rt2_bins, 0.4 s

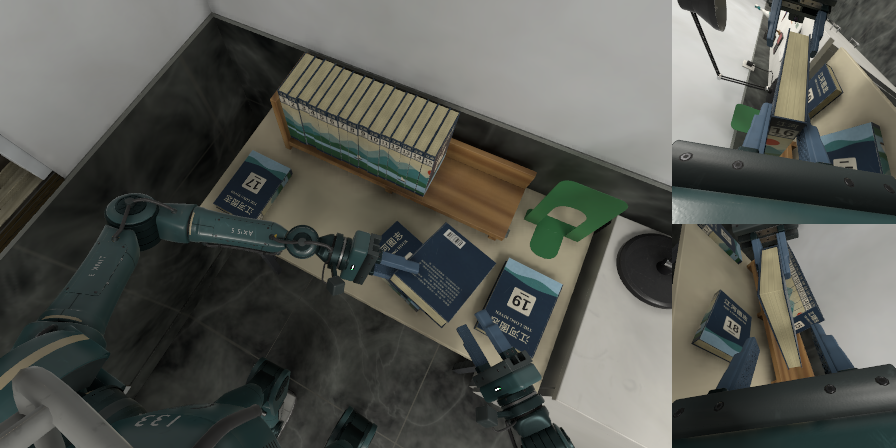R 447 -235 957, 59 80 -11, 32 -11 94, 62. L 478 -92 962, 26 -94 -21, -33 12 -94, 29. Base. Camera 263 -112 1695, 30 24 -92, 50 -87 -7

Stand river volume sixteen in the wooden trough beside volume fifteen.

0 128 128 128 128 128 128 112 128 128 128 128 128 128 255 128 119 128
